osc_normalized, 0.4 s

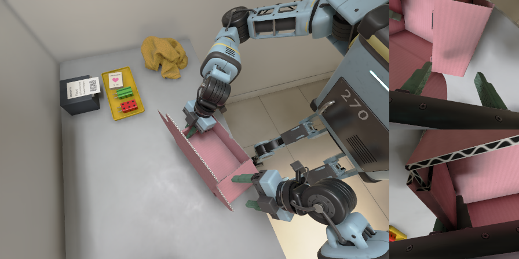R 532 -205 31, 44 14 -89, -28 96 1, 9. L 456 50 120, 42 -31 -85, -24 87 -44, 76. Base. Camera 629 43 646, -18 -38 -91, -94 34 5

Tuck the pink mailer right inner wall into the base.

[0.050, -0.011, -0.039, -0.002, 0.001, -0.045, 0.76, 0.099, 0.019, -0.113, -0.310, -0.139, 0.017, -0.57, 0.000, 0.000, 0.000]
